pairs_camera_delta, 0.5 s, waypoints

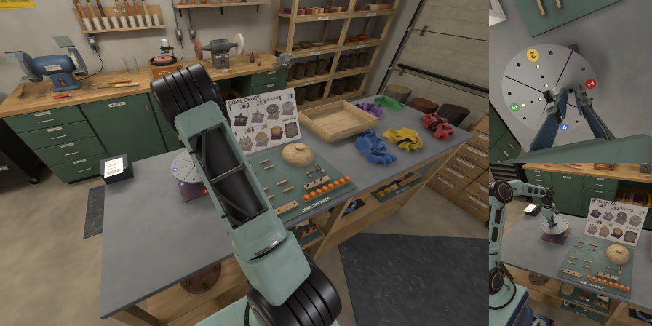R -195 14 838, 0 73 68, 37 64 -68, 18. Base. Camera 716, 0 -73 -68

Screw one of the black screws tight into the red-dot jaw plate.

position x=+0 y=+0 z=+0 rotation rx=+0.2 ry=-48.9 rz=-45.8 | base forward=+0 left=+0 turn_left=+0.0
